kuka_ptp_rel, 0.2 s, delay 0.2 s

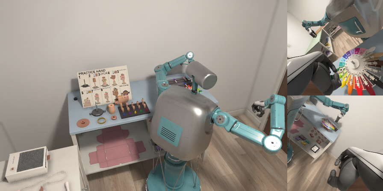R joints -17 83 67 121 119 -87 -24, 398 -357 166, 0 0 -100, 55 84 0, 8, tips 18 31 106, 18 64 108, 7 43 74. L joints 103 51 -61 91 120 -96 -60, 520 227 136, 3 0 -100, 29 96 1, 0, tips 17 -35 106, 19 -54 108, 6 -44 69. Torso joints 130. Base. Camera -1009 -673 1221, 58 57 -58, 69 -72 -2

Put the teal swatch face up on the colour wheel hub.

R: PTP_REL {A1 0.05, A2 -0.04, A3 0.07, A4 0.11, A5 0.01, A6 -0.04, A7 0.10}
R: GRIP(7.5)
L: PTP_REL {A1 -2.03, A2 -4.79, A3 -0.63, A4 -0.17, A5 -0.35, A6 -3.93, A7 -8.55}
L: GRIP(0.5)
